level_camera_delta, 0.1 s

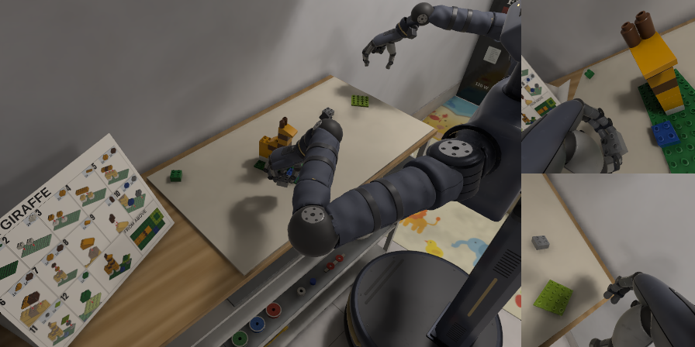R 434 756 1360, 0 100 1, -94 0 33, 60, tips 15 9 124, 23 84 125, 6 84 125, -10 40 66, -22 39 59. L 66 808 815, -1 100 0, 96 1 -29, 26, tips 15 -25 124, 23 -66 126, 6 -66 125, -10 -41 57, -22 -41 51. Camera 889, 0 70 72, 100 0 0

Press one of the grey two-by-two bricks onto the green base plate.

R500501500500500500501t500500500i500500500m500500500r500500499l500500500 L553503533499513499486t503472491i498515496m499513495r500499499l500500500
